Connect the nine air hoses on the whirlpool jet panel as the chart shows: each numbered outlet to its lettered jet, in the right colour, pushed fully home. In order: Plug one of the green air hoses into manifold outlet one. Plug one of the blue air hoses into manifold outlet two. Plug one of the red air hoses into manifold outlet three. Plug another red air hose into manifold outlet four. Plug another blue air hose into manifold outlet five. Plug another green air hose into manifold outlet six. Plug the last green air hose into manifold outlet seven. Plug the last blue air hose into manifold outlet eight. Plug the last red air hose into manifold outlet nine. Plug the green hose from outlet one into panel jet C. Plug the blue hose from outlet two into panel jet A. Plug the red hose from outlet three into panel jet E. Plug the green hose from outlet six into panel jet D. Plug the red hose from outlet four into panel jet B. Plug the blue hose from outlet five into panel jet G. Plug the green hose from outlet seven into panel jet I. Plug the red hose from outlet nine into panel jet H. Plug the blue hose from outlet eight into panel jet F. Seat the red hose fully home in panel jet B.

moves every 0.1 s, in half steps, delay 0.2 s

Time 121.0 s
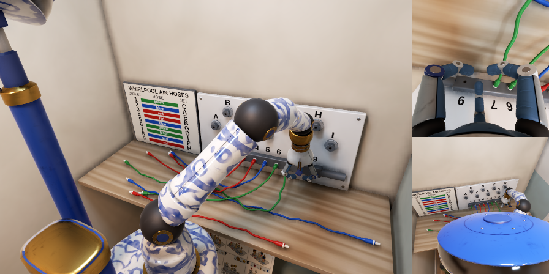C530 R573667448512598516437495578028t500479633i518510633m478511634e518571383

R567498409501554504500
R567502409500554503500
R567504409500554503500
R567508412500554500500
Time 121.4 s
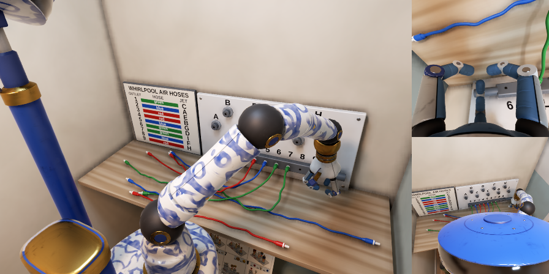C530 R588666427514598511475493596026t500479633i518510633m481511633e520571375

R565516413500556500500
R557524426502556499500
R545532443502550499500
R527530466500536497500
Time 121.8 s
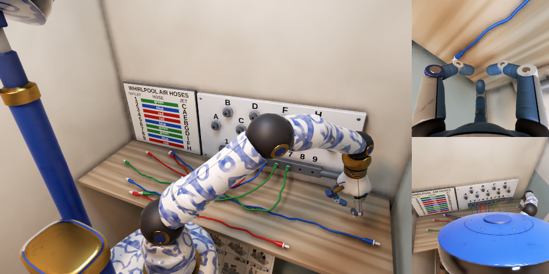C530 R603669407515599506518492598026t500479633i518510633m481511633e524576372

R511526485500524497500
R502514496499512498500
R502504499
R500500500
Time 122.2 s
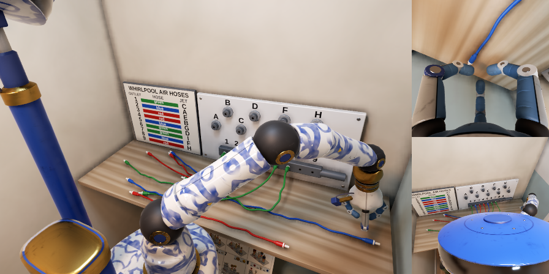C530 R608675401517598502541491591026t500479633i518510633m481511633e527580372

hold
R500502500
R498514501500502500500
R498528501500504500500
R498546501500504500500
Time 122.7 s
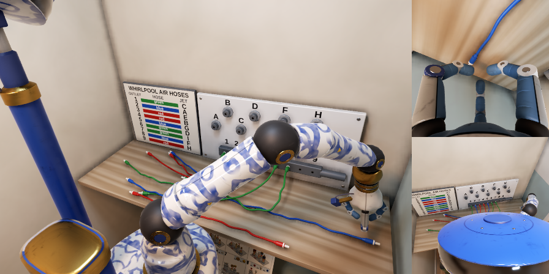C530 R608675401518598502542491590026t500479633i518510633m481511633e527581373

R498562501500506500500
R497564500
R497556500500502500500
R500538500
